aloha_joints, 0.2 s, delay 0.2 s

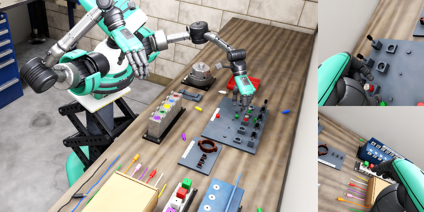R joints 153 58 -80 99 -81 109 -138, 430 -253 1239, 0 0 -100, 100 0 0, 96, tips 15 -12 123, 21 106 124, 4 106 125, -13 107 122, -28 104 102. L joints 127 44 -105 80 100 -58 11, 665 181 976, -2 0 -100, -90 43 1, 17, tips 15 -25 124, 15 -69 125, 7 -43 74, -10 -40 66, -22 -39 60. Torso joints 153. Base. Camera 1051 -952 1744, -48 67 -57, 78 62 7
[2.218, 0.768, -1.832, 1.403, 1.746, -1.013, 0.187, 0.18, 0.015, -0.025, 0.124, 0.015, -0.069, 0.125, 0.007, -0.043, 0.074, -0.010, -0.040, 0.066, -0.022, -0.039, 0.060, 2.669, 1.018, -1.391, 1.722, -1.405, 1.901, -2.402, 1.00, 0.015, -0.012, 0.123, 0.021, 0.106, 0.124, 0.004, 0.106, 0.125, -0.013, 0.107, 0.122, -0.028, 0.104, 0.102, 0.153, 0.000, 0.000, 0.000]

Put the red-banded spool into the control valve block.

[2.180, 0.680, -1.888, 1.227, 1.730, -0.958, 0.227, 0.18, 0.015, -0.024, 0.124, 0.015, -0.070, 0.125, 0.007, -0.044, 0.074, -0.010, -0.040, 0.066, -0.021, -0.039, 0.060, 2.672, 1.017, -1.390, 1.719, -1.404, 1.904, -2.401, 1.00, 0.015, -0.012, 0.123, 0.021, 0.106, 0.124, 0.004, 0.106, 0.125, -0.013, 0.107, 0.122, -0.028, 0.104, 0.102, 0.152, 0.000, 0.000, 0.000]
